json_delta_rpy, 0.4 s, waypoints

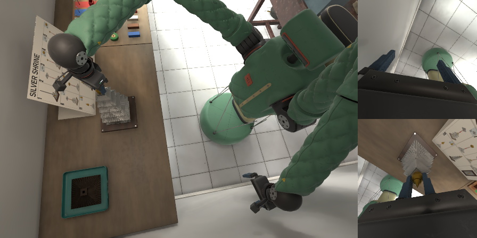R 899 -145 294, 0 0 -100, 64 -77 0, 26. L 440 455 131, 0 0 -100, 0 -100 0, 110. Base. Camera 772 230 880, -19 -25 -95, -92 38 9

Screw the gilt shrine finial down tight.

{"right": {"position": {"x": 0.3, "y": 1.2, "z": -0.6}, "rotation": {"roll": 0.3, "pitch": -0.1, "yaw": -48.4}, "grip": 0.00}, "left": {"position": {"x": -0.1, "y": 0.2, "z": 0.0}}}
